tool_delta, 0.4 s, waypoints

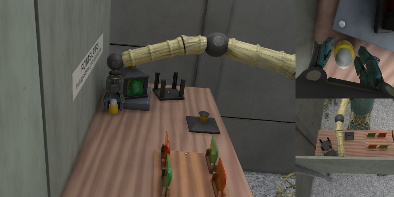R -117 685 1387, -1 100 0, 100 1 3, 64. Base. Camera 1572, 3 41 91, 100 -8 0

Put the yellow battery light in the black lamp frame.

R500500500500500500460 B500500500
